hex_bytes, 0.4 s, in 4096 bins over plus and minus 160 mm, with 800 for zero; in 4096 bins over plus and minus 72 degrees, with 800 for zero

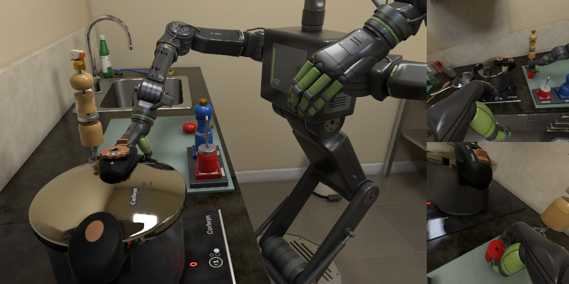R -188 446 712, 24 94 -25, -73 1 -68, 16, tips 15 25 125, 15 69 125, 6 43 74, -10 40 66, -22 39 60. L 180 188 560, -17 92 34, 89 0 45, 70, tips 15 -4 124, 21 -89 125, 4 -89 125, -13 -90 122, -27 -92 108. Base. Camera 487, 0 44 90, 100 0 0

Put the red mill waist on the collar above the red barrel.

86D7D970C8067FF7F3FFF8138DF7B081D7217A67FE8017C18018067C580A8087D1800800800800800800432800800800800800800800800800800800800800800800800800800
